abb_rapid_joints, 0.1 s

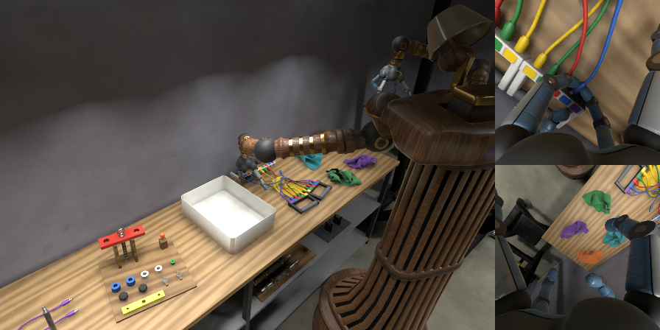R joints 47 107 -70 113 113 -100 43, 569 -152 527, 0 0 -100, 88 47 0, 163, tips 0 -148 155, 79 1 179, 0 35 132, -80 0 179. L joints 72 76 -109 77 89 -63 31, 653 580 19, 7 -15 -99, -90 -43 0, 163, tips 0 149 155, 14 5 177, 0 -34 132, -15 5 177. Torso joints 399. Base. Camera -899 1087 1170, 80 -25 -54, -27 -96 5
T_ROB_R: MoveAbsJ [46.7,106.9,-70.3,113.1,113.2,-100.4,43.5], vmax, fine, tool0;
T_ROB_R: g_MoveTo 162.9;
T_ROB_R: Set_thumb [0.0,-148.0,154.8];
T_ROB_R: Set_index [79.4,0.6,179.4];
T_ROB_R: Set_middle [0.2,34.5,131.9];
T_ROB_R: Set_ring [-80.1,-0.1,179.0];
T_ROB_L: MoveAbsJ [72.4,76.4,-109.4,77.2,89.0,-63.4,31.0], vmax, fine, tool0;
T_ROB_L: g_MoveTo 163.2;
T_ROB_L: Set_thumb [0.0,148.5,154.7];
T_ROB_L: Set_index [13.7,5.3,176.5];
T_ROB_L: Set_middle [0.1,-34.2,132.2];
T_ROB_L: Set_ring [-15.0,4.9,177.4];
Set_torso [398.6];
Set_base [0.0,0.0,0.0];

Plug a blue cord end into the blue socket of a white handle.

T_ROB_R: MoveAbsJ [46.7,106.8,-70.4,113.0,113.1,-100.4,43.4], vmax, fine, tool0;
T_ROB_R: g_MoveTo 162.7;
T_ROB_R: Set_index [80.1,1.4,179.3];
T_ROB_R: Set_middle [0.2,34.7,132.1];
T_ROB_R: Set_ring [-79.7,-0.1,179.0];
T_ROB_L: MoveAbsJ [71.8,76.9,-110.0,76.4,89.8,-62.4,31.2], vmax, fine, tool0;
T_ROB_L: Set_thumb [0.0,148.4,154.9];
T_ROB_L: Set_index [-1.4,0.0,167.4];
T_ROB_L: Set_middle [0.1,-33.7,132.7];
T_ROB_L: Set_ring [0.7,0.4,168.2];
